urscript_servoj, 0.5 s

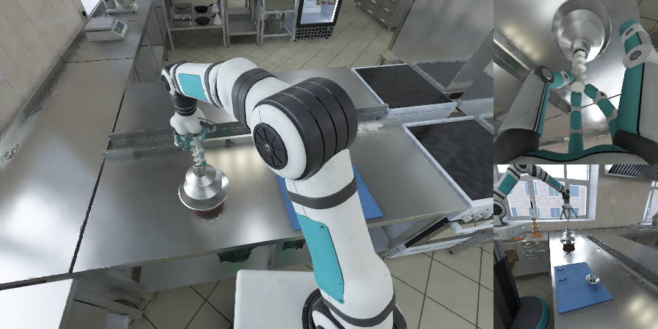R joints -38 30 82 0 61 -64, 555 390 1241, 9 7 -99, -21 98 5, 22, tips 0 -19 146, 88 -29 145, 12 17 147, -9 14 145, -89 -29 145. Torso joints 854. Base. Camera 18 192 1794, 63 2 -78, 3 -100 0
servoj([-0.6645, 0.5173, 1.4398, 0.0016, 1.0638, -1.1186])
rq_move(220)
set_thumb([0.000, -0.019, 0.146])
set_index([0.088, -0.029, 0.145])
set_middle([0.012, 0.017, 0.147])
set_ring([-0.009, 0.014, 0.145])
set_little([-0.089, -0.029, 0.145])
set_torso([0.854])
set_base([0.000, 0.000, 0.0000])

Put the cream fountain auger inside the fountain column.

servoj([-0.6651, 0.6003, 1.5236, 0.0018, 0.8945, -1.1185])
rq_move(244)
set_thumb([0.000, -0.010, 0.142])
set_index([0.089, -0.029, 0.145])
set_middle([0.006, 0.006, 0.140])
set_ring([-0.007, 0.011, 0.143])
set_little([-0.089, -0.029, 0.146])
set_base([0.000, 0.000, -0.0001])
